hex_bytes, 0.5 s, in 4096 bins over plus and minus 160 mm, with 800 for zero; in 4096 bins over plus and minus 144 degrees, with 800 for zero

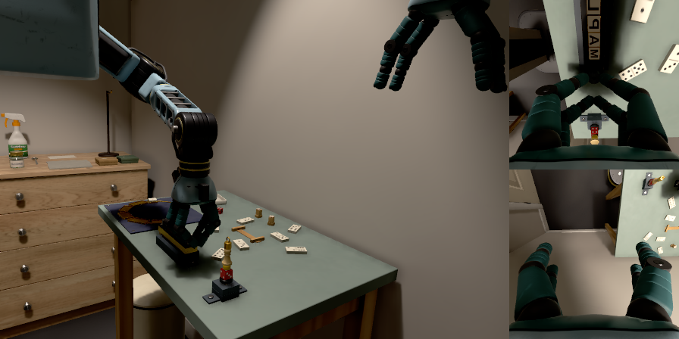R 228 -39 461, 0 100 0, -59 0 81, 112, tips 19 -66 131, 19 66 131, -19 66 131, -19 -66 131. L -107 283 665, 1 100 1, 81 -1 58, 12, tips 18 14 131, 19 -15 130, -19 -6 128, -19 6 128. Base. Camera 343, 1 20 98, 100 -6 0

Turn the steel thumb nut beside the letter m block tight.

8008008008008008000008008008008008008008008008008008008008907248058017FCB8EFFF8018378138007B681B8007AF81F800846817800800800
